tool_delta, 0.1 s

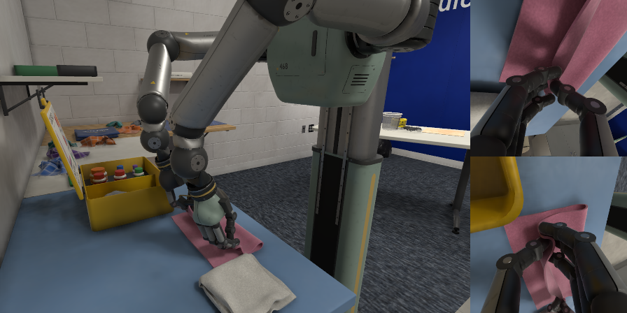R -136 369 737, 33 93 18, 80 -37 47, 0, tips 0 -7 145, 23 -3 143, 0 8 149, -23 -5 144. L -16 374 563, 33 93 19, 48 -34 81, 0, tips 0 11 143, 23 8 143, 0 -7 149, -23 4 143. Base. Camera 412, 0 28 96, 100 -1 0

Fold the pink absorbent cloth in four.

R499494499t500516492i500500500m500484493r500497499 L504491496500500500499t500489495i500500500m500515493r500500501 B500500500
